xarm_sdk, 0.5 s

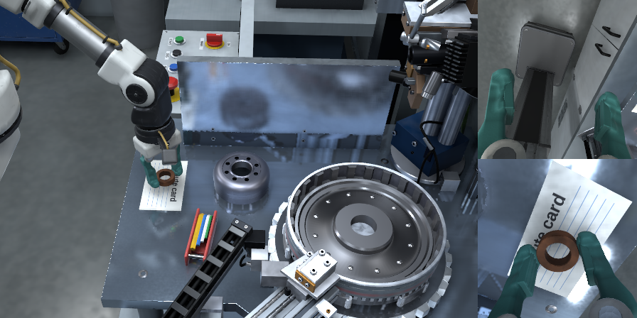R 256 -373 33, -11 -9 -99, -64 77 0, 34. L 403 -6 274, 0 0 -100, 0 -100 0, 72. Camera -452 -528 785, 71 2 -71, 3 -100 1
right.set_servo_cartesian([256.4, -373.4, 32.9, 180.0, -8.5, -140.1])
right.set_gripper_position(405)
left.set_servo_cartesian([402.9, -5.6, 274.2, -179.9, 0.1, 0.0])
left.set_gripper_position(850)

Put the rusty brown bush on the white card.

right.set_servo_cartesian([258.2, -369.8, 18.0, 180.2, -8.1, -140.1])
right.set_gripper_position(642)
left.set_servo_cartesian([402.8, -6.1, 274.1, -179.9, 0.1, 0.0])
